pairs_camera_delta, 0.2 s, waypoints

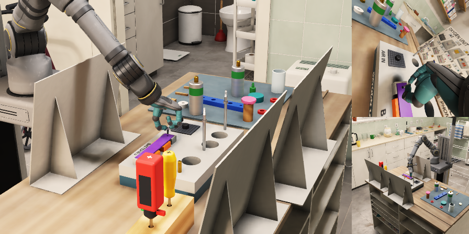R -19 37 1435, 1 92 39, 95 -13 27, 1, tips 14 28 90, 15 47 91, 5 36 59. Base. Camera 689, -1 -92 -39

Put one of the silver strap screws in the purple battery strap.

position x=+0 y=+4 z=+2 grip=-1 thumb thumb_x=+0 thumb_y=+1 thumb_z=+0 index index_x=+0 index_y=-1 index_z=-1 middle middle_x=+0 middle_y=+0 middle_z=+0 | base forward=+0 left=+0 turn_left=+0.0
